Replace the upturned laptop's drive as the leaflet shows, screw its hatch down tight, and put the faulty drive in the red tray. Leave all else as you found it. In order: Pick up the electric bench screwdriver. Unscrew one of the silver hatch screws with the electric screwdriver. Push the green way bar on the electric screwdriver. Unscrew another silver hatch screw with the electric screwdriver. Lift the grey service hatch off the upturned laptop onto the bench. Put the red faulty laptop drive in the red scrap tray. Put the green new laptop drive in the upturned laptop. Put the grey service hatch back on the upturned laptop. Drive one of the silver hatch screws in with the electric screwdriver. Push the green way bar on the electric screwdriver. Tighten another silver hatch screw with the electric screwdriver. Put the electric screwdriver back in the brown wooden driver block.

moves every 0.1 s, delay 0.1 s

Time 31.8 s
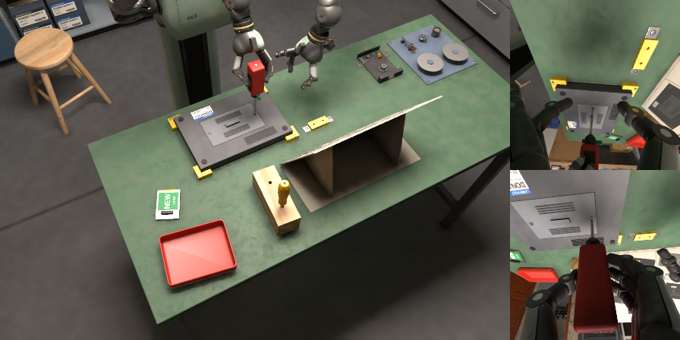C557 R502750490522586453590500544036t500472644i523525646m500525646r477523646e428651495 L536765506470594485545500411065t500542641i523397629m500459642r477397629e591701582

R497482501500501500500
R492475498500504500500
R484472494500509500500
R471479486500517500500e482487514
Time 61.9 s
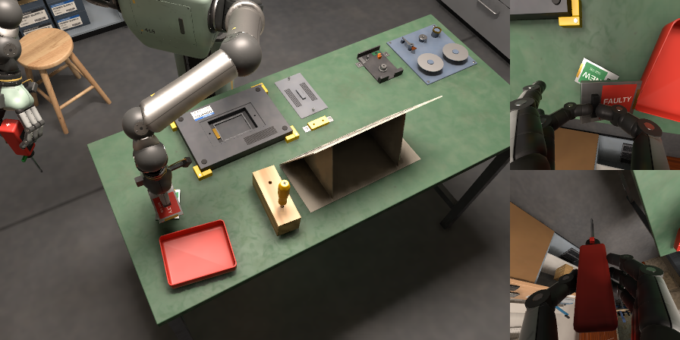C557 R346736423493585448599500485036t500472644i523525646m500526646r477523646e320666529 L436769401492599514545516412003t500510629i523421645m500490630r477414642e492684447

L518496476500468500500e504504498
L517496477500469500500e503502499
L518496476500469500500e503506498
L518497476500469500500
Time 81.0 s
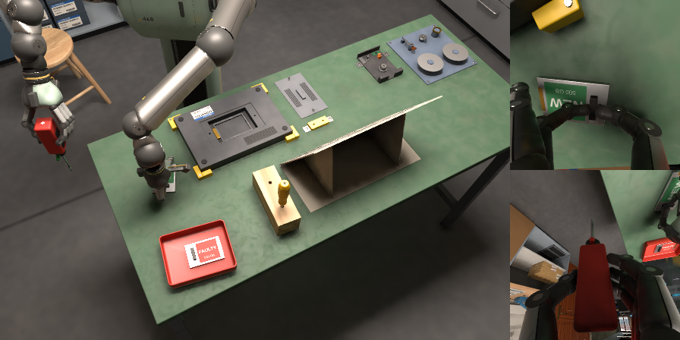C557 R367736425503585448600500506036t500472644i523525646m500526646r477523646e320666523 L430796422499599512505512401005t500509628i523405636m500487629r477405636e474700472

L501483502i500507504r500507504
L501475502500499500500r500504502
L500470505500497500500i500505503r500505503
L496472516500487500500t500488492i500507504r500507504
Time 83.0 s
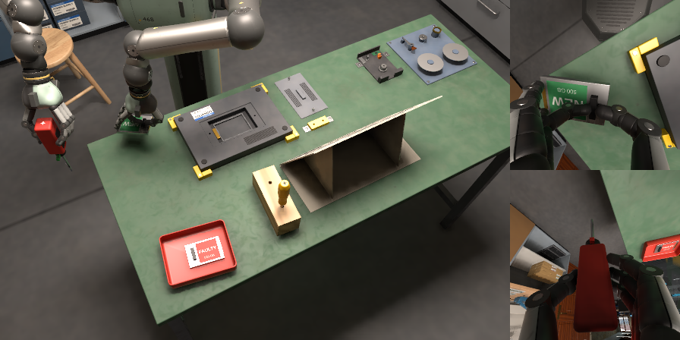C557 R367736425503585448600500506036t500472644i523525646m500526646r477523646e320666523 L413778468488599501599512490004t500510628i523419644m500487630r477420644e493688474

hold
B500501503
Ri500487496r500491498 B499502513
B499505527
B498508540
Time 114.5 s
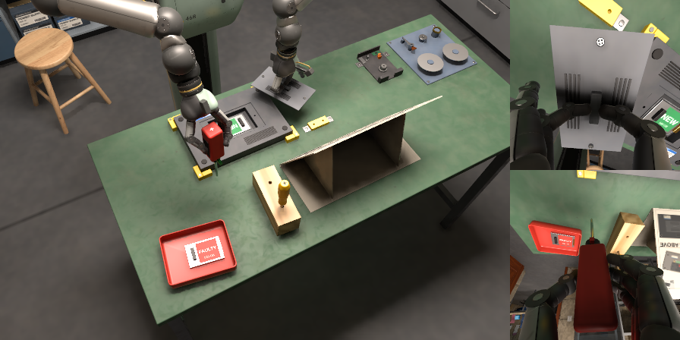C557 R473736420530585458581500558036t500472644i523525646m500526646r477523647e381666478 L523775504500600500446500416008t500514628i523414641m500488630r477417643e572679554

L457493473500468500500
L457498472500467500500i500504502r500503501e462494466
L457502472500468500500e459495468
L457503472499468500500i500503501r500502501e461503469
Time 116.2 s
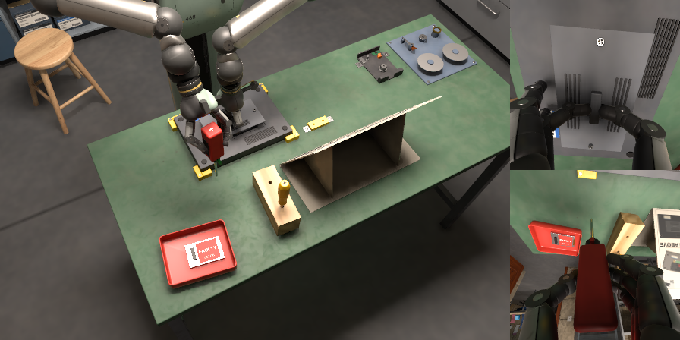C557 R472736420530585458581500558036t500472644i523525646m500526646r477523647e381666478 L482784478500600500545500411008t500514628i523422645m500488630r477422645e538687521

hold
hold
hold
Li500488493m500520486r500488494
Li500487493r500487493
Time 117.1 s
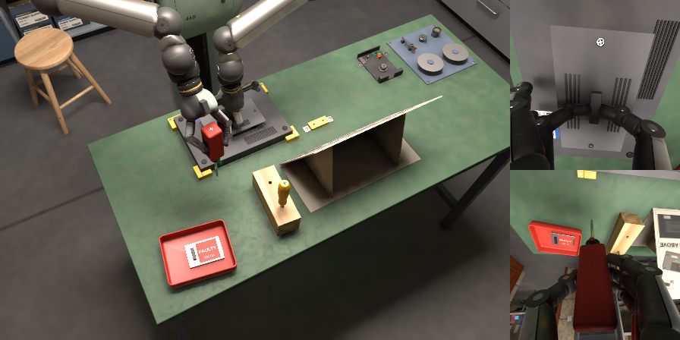C557 R472736420530585458581500558036t500471644i523525647m500525646r477523646e381666478 L483784478500600500545500411008t500514628i523405635m500488630r477406635e538687521

Li500495496
Li500495496r500496497
hold
hold
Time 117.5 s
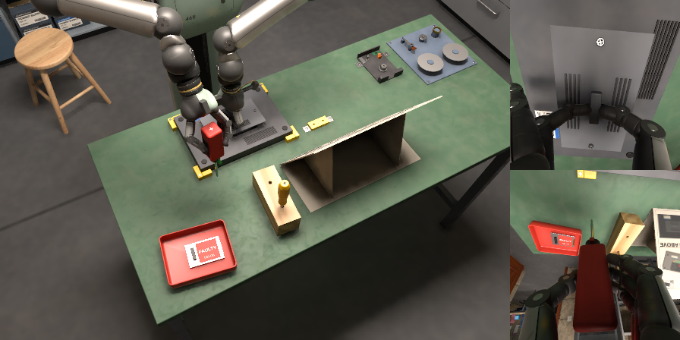C557 R472736420530585458581500558036t500471644i523525647m500525646r477523646e381666478 L483784478500600500545500411008t500514628i523398630m500488630r477396628e538687521

L500503503501500500500
L500506503502500500500
L500508502
L501507502
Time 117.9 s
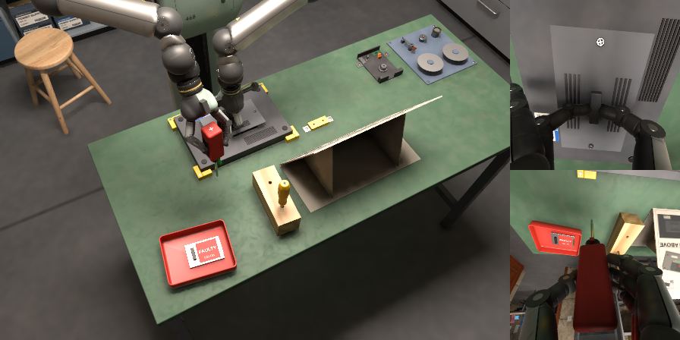C557 R472736420530585458581500558036t500471644i523525647m500525646r477523646e381666478 L483787478500600502545502411008t500514628i523398630m500488630r477396628e537688520

hold
hold
hold
hold
hold
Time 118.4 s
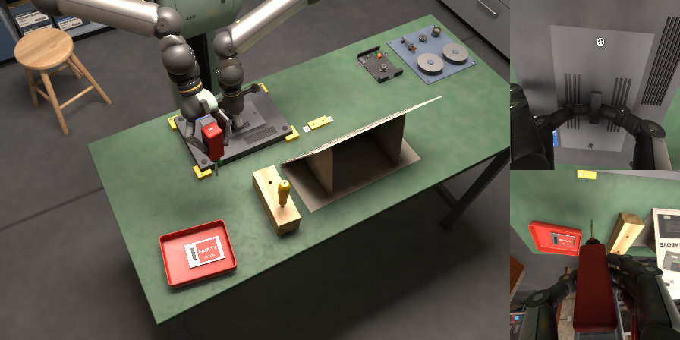C557 R472736420530585458581500558036t500471644i523525647m500525646r477523646e381666478 L483788478500600502545502411008t500514628i523398630m500488630r477396628e537689520

L500500501500500501500
L500501501
L500501501499499501500
L500501502
L500501502500500500500
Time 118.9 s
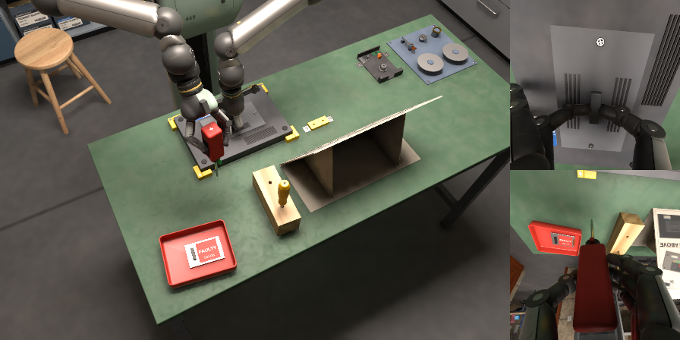C557 R472736420530585458581500558036t500471644i523525647m500525646r477523646e381666478 L483788478499600501545502411008t500514628i523398630m500488630r477396628e538690520

hold
L500500502
L501500502
hold
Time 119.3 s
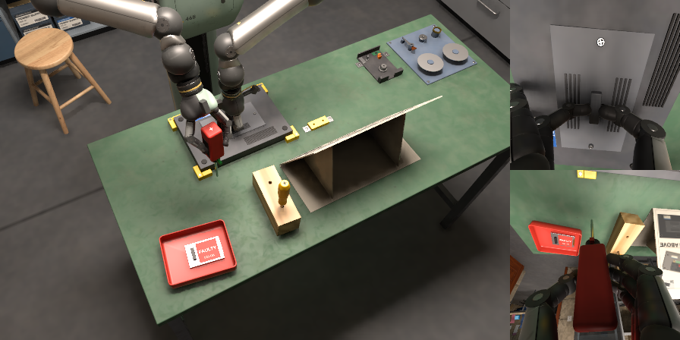C557 R472736420530585458581500558036t500471644i523525647m500525646r477523646e381666478 L483789478499600502545502411008t500514628i523398630m500488630r477396628e538690519

hold
L500499501
hold
hold
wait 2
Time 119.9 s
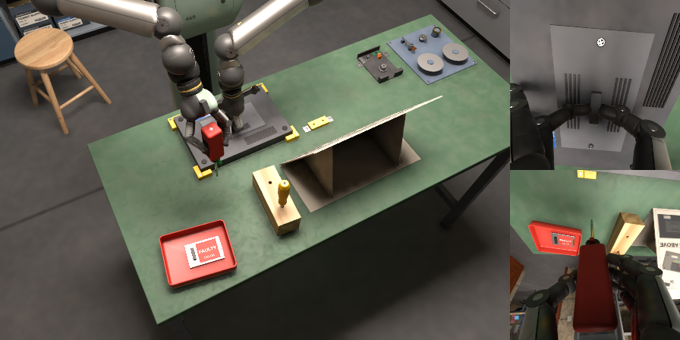C557 R472736420530585458581500558036t500471644i523525647m500525646r477523646e381666478 L483789478499600502545502411008t500514628i523398630m500488630r477396628e538690519

L500500502
L499501502
L500502502
L500502502
hold
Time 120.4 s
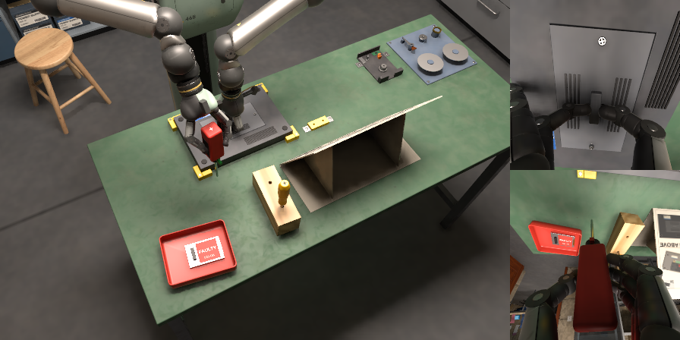C557 R472736420530585458581500558036t500471644i523525647m500525646r477523646e381666478 L482790478499600502545502411008t500514628i523398630m500488630r477396628e538691519

L500501501
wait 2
Lt500494497m500511494
Lt500499500i500499500m500501500
Ri500487496r500490497 Lt500501500m500500501
Lm500499500
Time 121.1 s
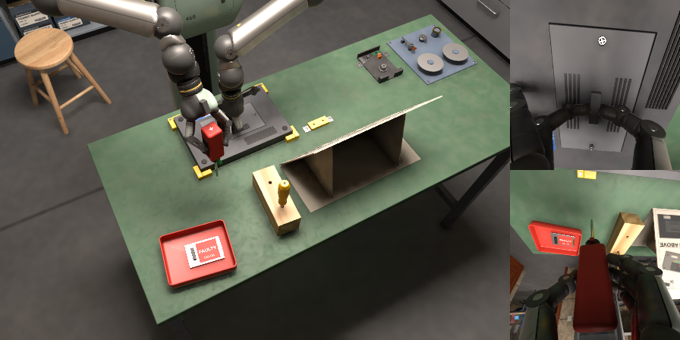C557 R472736420530585458581500558036t500471644i523525647m500525646r477523646e381666478 L482790478499600501545502411009t500514628i523398630m500487630r477396628e538691519

L501501502t500502500i500501501
Li500502502m500499500
Lt500506501m500495500
Lt500511501i500499499m500490500
Lt500516502m500485501
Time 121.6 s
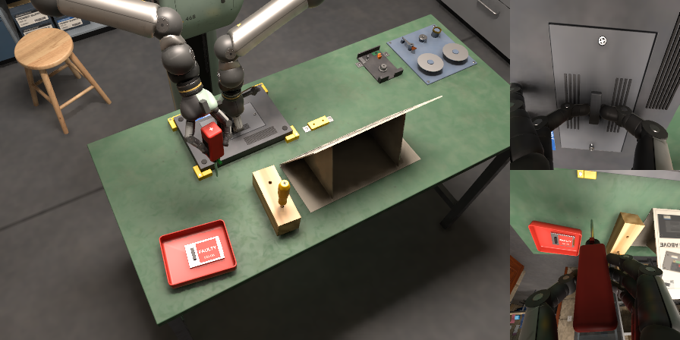C557 R472736420530585458581500558036t500471644i523525647m500525646r477523646e381666478 L482791478499600502545502411015t500517627i523400631m500484630r477396628e538691519

Lt500520501m500482500r500501501
Lt500522503m500480501
Lt500524507m500479505
Lt500526513m500482509
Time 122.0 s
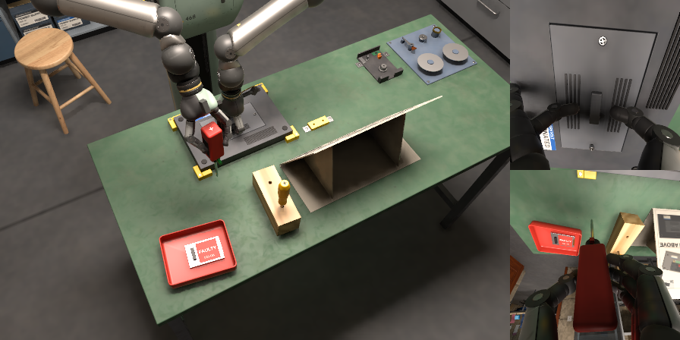C557 R472736420530585458581500558036t500471644i523525647m500525646r477523646e381666478 L482790478499600501545502411046t500532627i523398629m500468630r477397629e538691519

Lt500526515m500480514
Lt500523513m500487513
Lt500517510m500489511
Lt500513506m500495507
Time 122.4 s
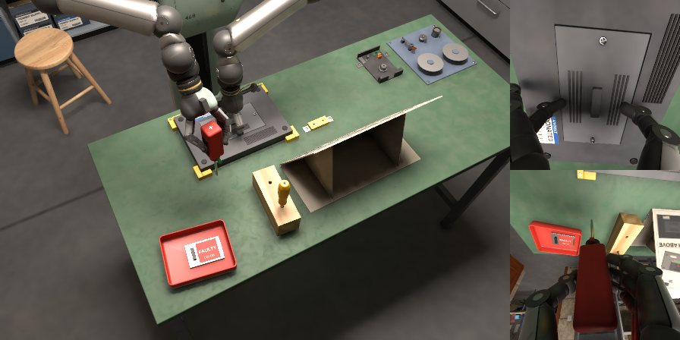C557 R472736420530585457581500558036t500471644i523525647m500525646r477523646e381666478 L482787478499600500545500411080t500548641i523398629m500450644r477397629e538689520

Lt500508503m500496505
Lt500514500m500500501
Lt500509499m500501499
Lt500505499m500505499
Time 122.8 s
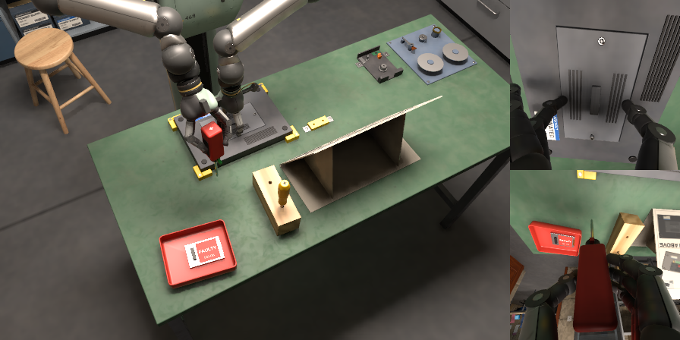C557 R472736420530585458581500558036t500471644i523525647m500525646r477523646e381666478 L482786478498600502545502411083t500551646i523398629m500450648r477397629e538689520

Lt500501499m500503499
Lt500497500m500505501
Lt500496500
Lt500499501m500511501
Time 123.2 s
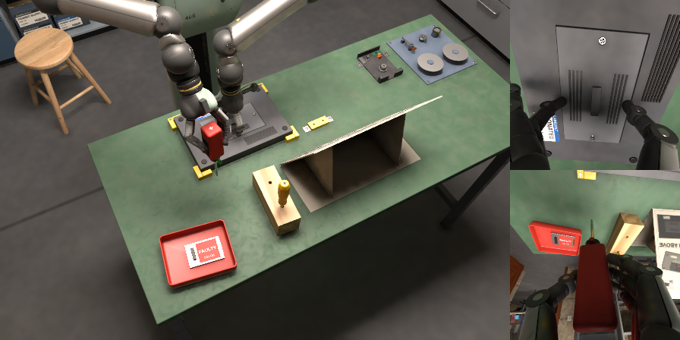C557 R472736420530585458581500558036t500471644i523525647m500525646r477523646e381666478 L482787478499600501545501411083t500550644i523398629m500449645r477397629e538689520

Lt500490501i500503503m500525499r500502502
Lt500481500i500506505m500538495r500505504
Lt500477499i500506505m500542493r500508506
L502515503501501500500t500480499i500506505m500532495r500507505
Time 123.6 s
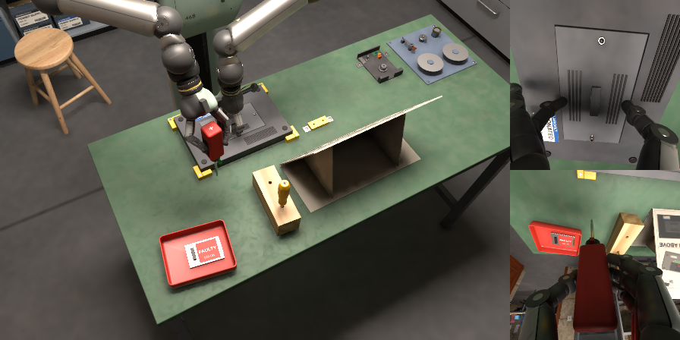C557 R472736420530585458581500558036t500471644i523525647m500525646r477523646e381666478 L482787478499600500546500411063t500547644i523401632m500467643r477401632e538689520

Li500506505m500507494r500506505
R503498504 L499509507t500502501i500494495m500470506r500492494
R508498507501499499500 L499501507m500466506
R516498511502497497500 L502489506505499503500i500494495m500470506r500494495
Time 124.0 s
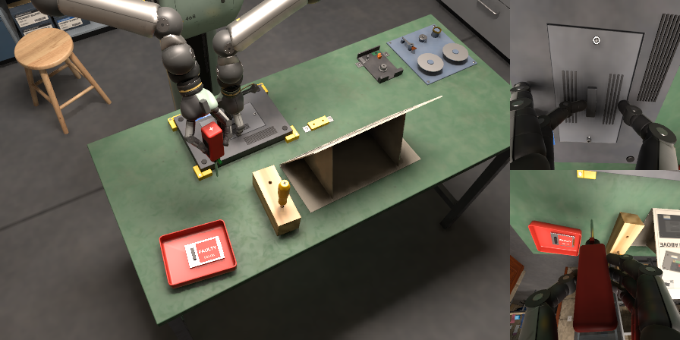C557 R473736420530585458581500558036t500471644i523525647m500525646r477523646e381666478 L483787477501600497545497411050t500545644i523405636m500477640r477404635e538689520

R523498517503496496500 L506476504503498505500t500500501i500497497m500474503r500497497e511489510
R529497522504495495500 L515465500499494510500t500499501m500495501
R535497526505494494500 L529462499497489517500t500499500i500499499m500505500
R540498527506494493500e516503494 L540464497495485523500m500509500r500497497
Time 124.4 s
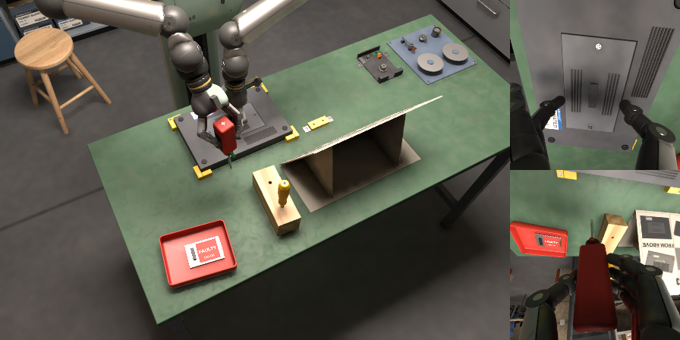C557 R482736426538585464578492562036t500471644i523525647m500525646r477523646e384667477 L485778478493600500549503413083t500547645i523399630m500446647r477399631e545685525

R541499527506494493500e517503494 L545466496493483526500m500507500
R539499527506494493500e518505493 L545467496491482526500m500504500
R537498526507494493500e519506492 L545467496489482527500
R533498524506494494500e519507493 L543468497487482526500
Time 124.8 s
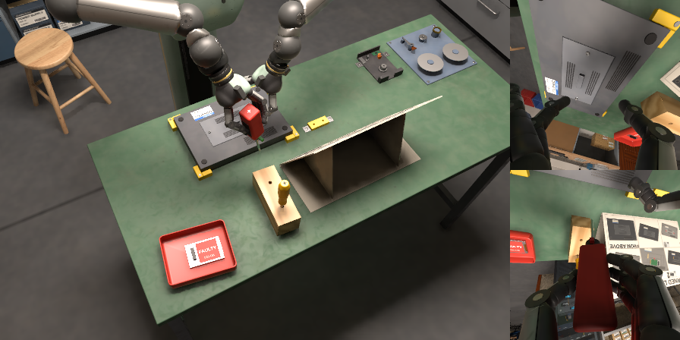C557 R502736439550583477570477568036t500471644i523525647m500525646r477523646e393668473 L505761475455587480567518428073t500546645i523397629m500455647r477400631e581696557

R529498521505495495500e518507494 L543468497486482524500
R523498517504496496500e515506495 L543468496484482523500
R515498512503497497500e511504496 L543468496482482522500
R508498507502498498500e506504497 L535473492482483520500
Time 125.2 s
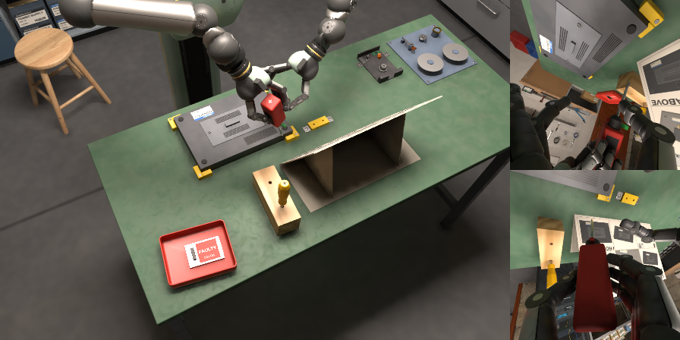C557 R514736446556581486564468570036t500471644i523525647m500525646r477523646e398670472 L522748473439564453575528440072t500546645i523398629m500456647r477400631e591707579

Re503502499 L521482484484486516500
R498500500 L506492480489490511500
L494500482
L491503489
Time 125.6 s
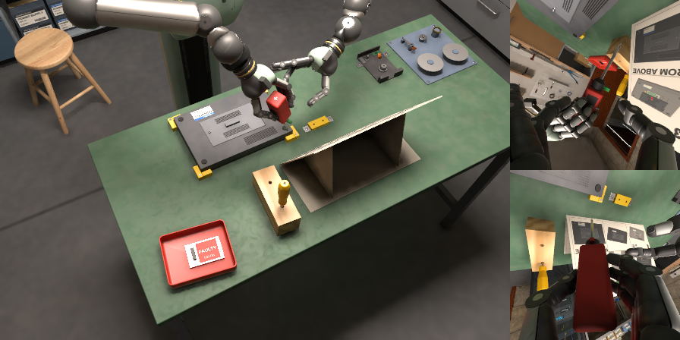C557 R517736448558581488562466571036t500471644i523525647m500525646r477523646e399671471 L532740465439535429579535450072t500546645i523398629m500456647r477400631e594717591

hold
L498500501
hold
hold
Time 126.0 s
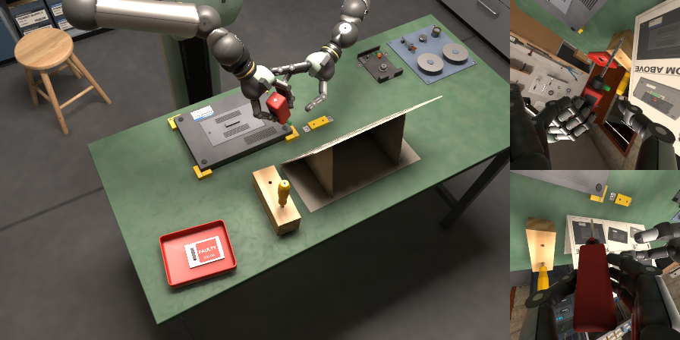C557 R516736448558581488562466571036t500471644i523525647m500525646r477523646e399671471 L531740463439534428579535450072t500546645i523398629m500456647r477400631e594717590

hold
hold
hold
R498498501 L498499501
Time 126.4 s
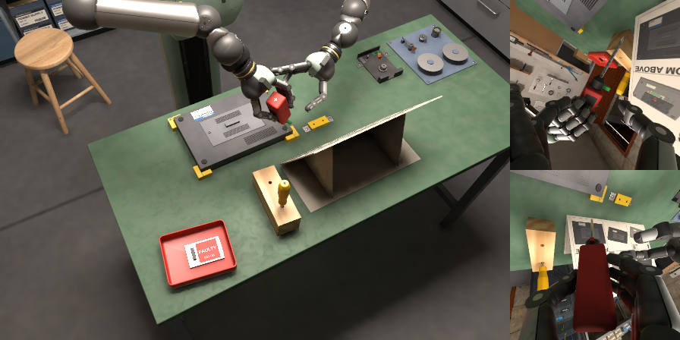C557 R516736448558581488562466571036t500471644i523525647m500525646r477523646e399671471 L530741463439534428579535450072t500546645i523398629m500456647r477400631e594717590

R497498500 L496499501
hold
hold
hold
L494502495499500499500
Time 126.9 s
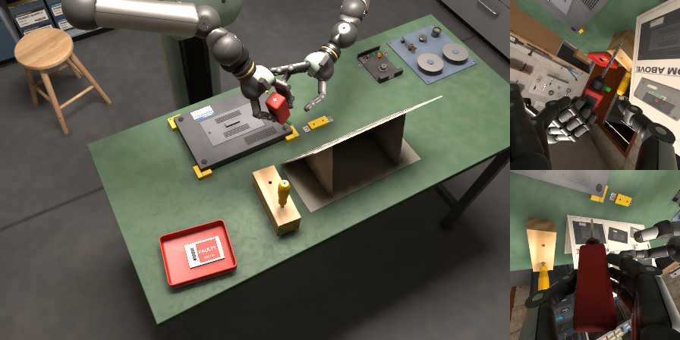C557 R516736448558581488562466571036t500471644i523525647m500525646r477523646e399671471 L530741463439535428579535450072t500546645i523398629m500456647r477400631e594717590

L489505488
L483508481499500499500
L481509478499500499500
R498499501 L483508481499500499500
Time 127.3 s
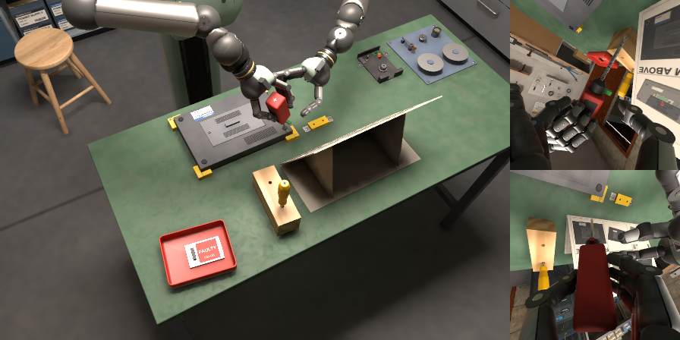C557 R516736448558581488562466571036t500471644i523525647m500525646r477523646e399671471 L525743457439534428579534449072t500546645i523398629m500456647r477400631e593718580

L487505488e497500482
L493501495e498499490
L497499500e499499496
hold
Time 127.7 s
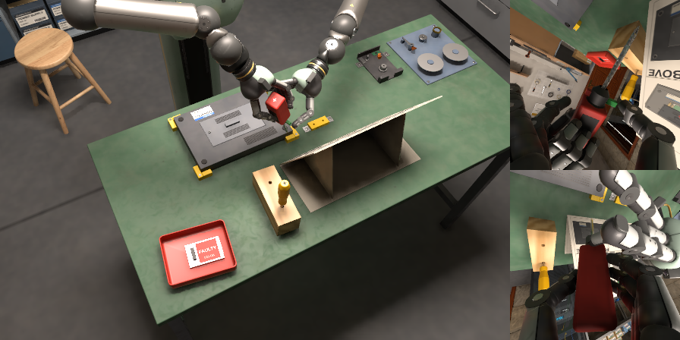C557 R516736447558581488562466571036t500471644i523525647m500525646r477523646e399670471 L521746452440534428579533449072t500546645i523398629m500456647r477400631e592718576

hold
Lt500490500m500510500
Lt500482500m500512500
Lt500482500m500511500
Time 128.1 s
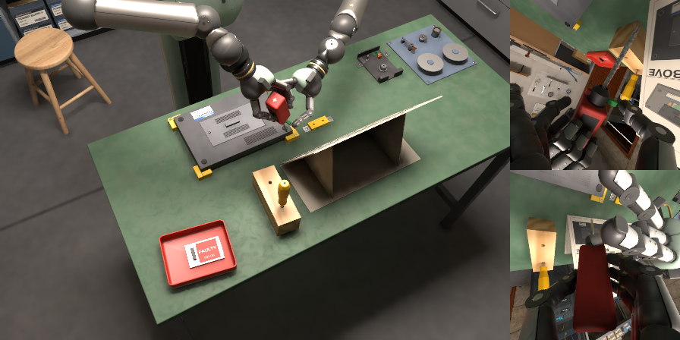C557 R516736448558581488562466571036t500471644i523525647m500525646r477523646e399671471 L521746452440534428580533449069t500544645i523398629m500457647r477400631e592718576

Rt500523492i500486495m500487497 Lt500482499
Lt500480497m500503500
Lt500482497m500502500
Lt500483496m500502500
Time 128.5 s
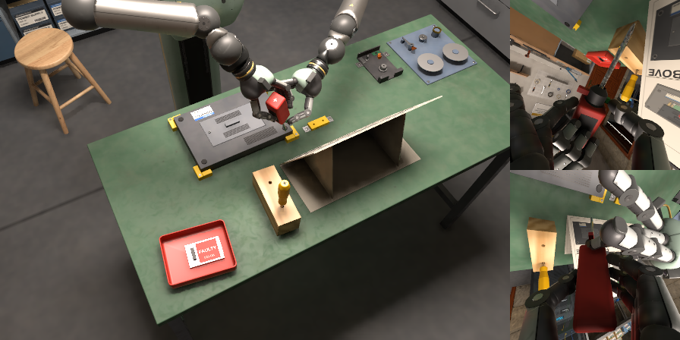C557 R516736448558581488562466571036t500471644i523525646m500525646r477523647e399671472 L521746452440534428580533449042t500528645i523398629m500467647r477400631e592718576

Lt500485496m500505499
Lt500488496m500509498
Lt500492497m500512498
Lt500496497m500513498
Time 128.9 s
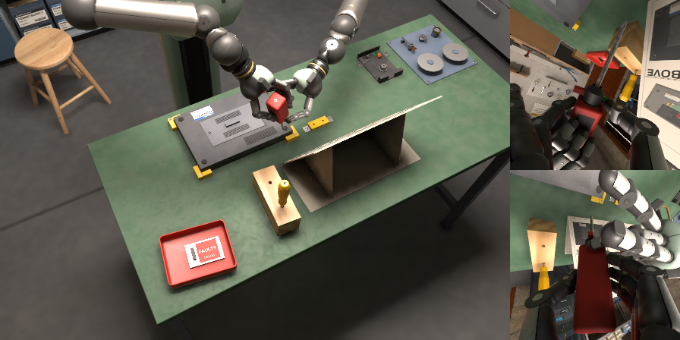C557 R516736448558581489562466571036t500471644i523524645m500525646r477523647e399671472 L521746452440534428580533449040t500522645i523398629m500465647r477400631e592718576

Lt500499497
Lt500518500m500495499r500498498
Ri500487497 Lt500507500i500504504m500507498r500501500
Lt500494498i500506505m500518495r500503503
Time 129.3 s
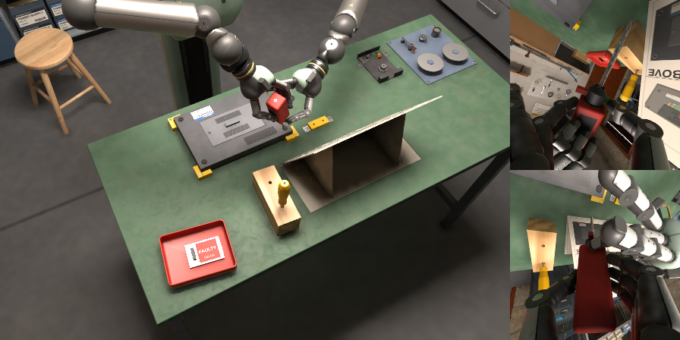C557 R516736448558581488562466571036t500471644i523525646m500525646r477523647e399671472 L521746452440534428580533449042t500528644i523398629m500468647r477400631e592718576

Lt500488496i500506505m500525492r500505504
Li500506505m500518493r500505504
Lt500492497i500506505m500516494r500506504
L501499501t500493497i500507505m500514495r500505504
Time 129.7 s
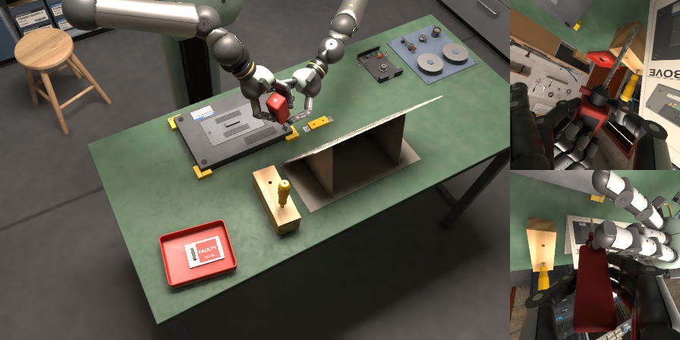C557 R516736448558581488562466571036t500471644i523525646m500525646r477523647e399671471 L520746452440534428579533449040t500531644i523403634m500473645r477405636e592718576

L504497506t500494497m500512495r500504503
R497498502 L509494512t500495498m500510496r500505503
R494498508498502501500 L516490520t500497498i500504503m500509496r500502501
R491497518497505503500 L522487527500501499500t500515499i500487490m500482499r500486489
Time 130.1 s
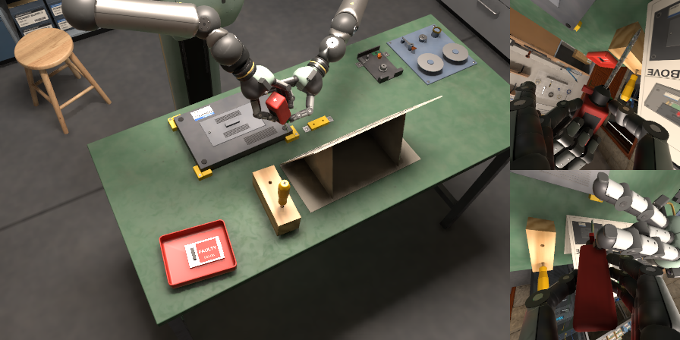C557 R516736448558580488562466571036t500472644i523526647m500526647r477523646e399671471 L522745454440534428579533449035t500528642i523411639m500476643r477411640e592718579

R488496530495508505500 L523490534503503496500m500478500
R486494540493510507500e511475519 L519497539506508492500t500513500i500488490m500481501
R483494547493512509500e519469526 L512510541510514486500i500495496m500493500
R481494551492514510500e526466533 L507520542513518480500i500498498
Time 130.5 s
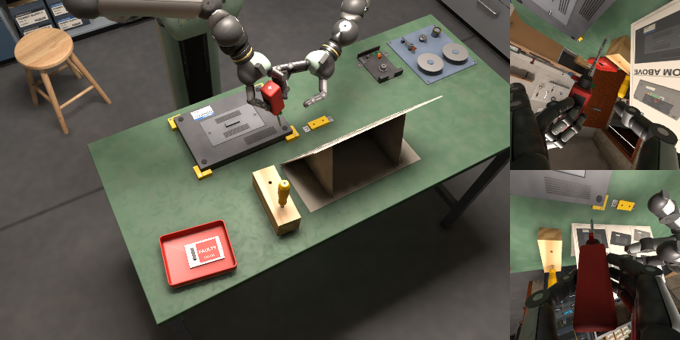C557 R511735462549584474573477564036t500472644i523525647m500525647r477523647e402660480 L532743470438544435578529444065t500541641i523399631m500458643r477398630e594714593

R480494551492515510500e532468538 L504525542514520476500i500498498m500501500
R480496549493515510500e535472540 L502526542513520475500
R483507540495512509500e534482532 L501526543511521474500
R489518526497508506500e529494518 L501524542509520474500
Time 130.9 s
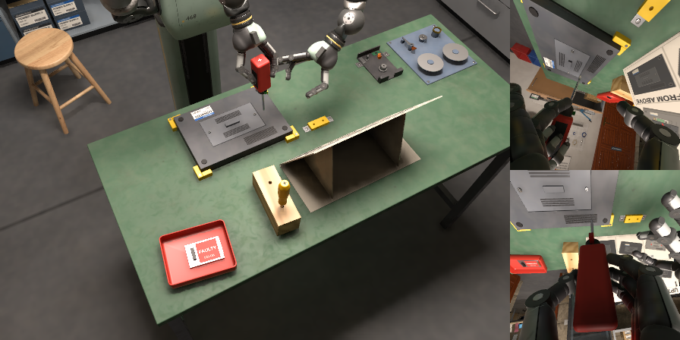C557 R504733481531585458586493550036t500472644i523525647m500526647r477523647e412650492 L535753487442571460569517430066t500542641i523398629m500458643r477397629e593707591

R494520513499504504500e521502506 L501522537507518476500
R497516504e513505499 L501520531505515479500
R498510500e506504497 L500515523503511484500
R498504501e503502498 L499508516502508489500
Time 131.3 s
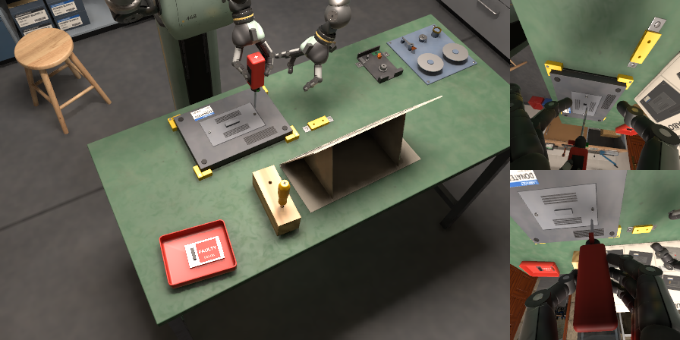C557 R502741488522586454590500544036t500472644i523525647m500525647r477523647e421649497 L536763503462590480552503415066t500542641i523397629m500459643r477397629e591700587

R498501502e501501498 L499503509
Re501501498 L499501504501501498500
L499500501
hold
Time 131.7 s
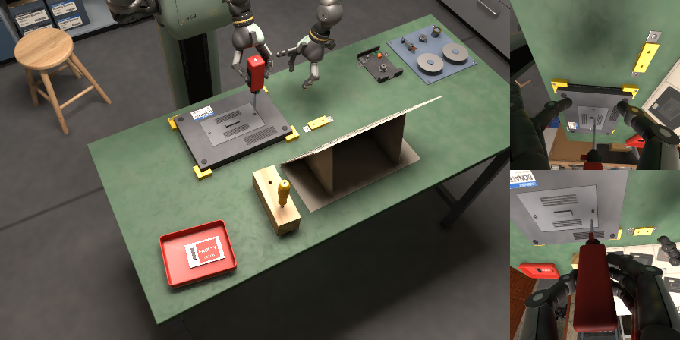C557 R501743488522586454590500544036t500472644i523525647m500525647r477523647e422650496 L537766508469594484546500411066t500542641i523397629m500459643r477397629e591699586

R498499500
hold
hold
hold
R498502503
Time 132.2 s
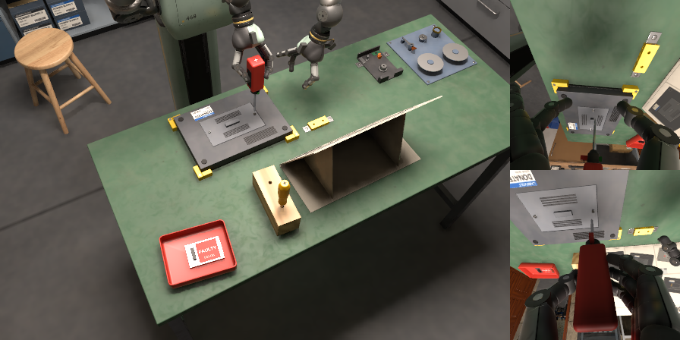C557 R501743488522586454590500544036t500472644i523525647m500525647r477523647e422650496 L537766507470594484546500411066t500542641i523397629m500459643r477397629e591699585

R498507505
R498509506500500499500
R499508505
R499506503
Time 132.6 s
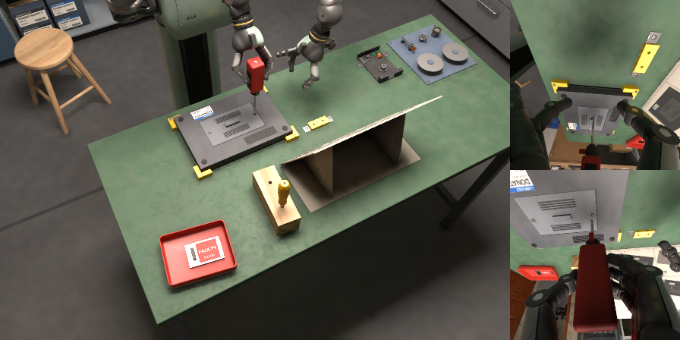C557 R501747490523586454590500544036t500472644i523525647m500525647r477523647e424651495 L537766507470594484546500411066t500542641i523397629m500459643r477397629e591699585

R498505502
R498504501
R498503501
R499503501
